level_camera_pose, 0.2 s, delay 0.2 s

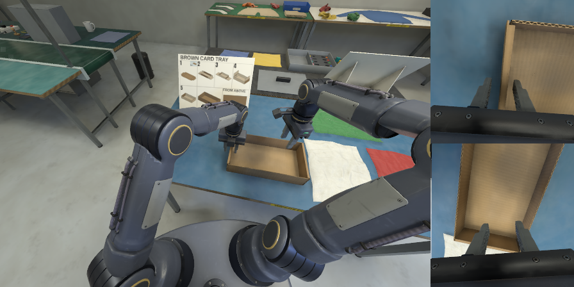R 287 477 392, 0 100 0, -13 0 99, 44. L 71 582 425, 0 100 0, 98 0 -21, 36. Base. Camera 625, 0 78 62, 100 0 0
R572619348500600500487500599044 L518645356500600500598500479036 B500500500

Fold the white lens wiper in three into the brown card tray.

L517631356500600500596500474042
